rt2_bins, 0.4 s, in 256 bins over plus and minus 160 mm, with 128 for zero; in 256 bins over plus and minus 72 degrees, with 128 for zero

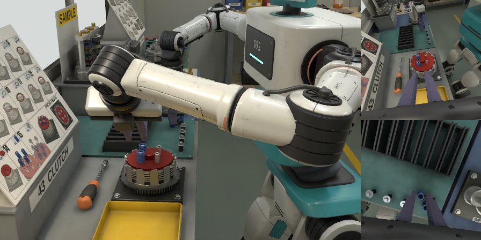R 310 -330 29, 0 0 -100, -3 -100 0, 28. L 451 157 196, -15 -69 -71, -98 20 0, 20. Base. Camera 484 970 549, -14 -92 -37, -99 15 0

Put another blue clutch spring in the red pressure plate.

0 128 128 127 128 128 129 228 128 128 128 128 128 128 215 128 128 128
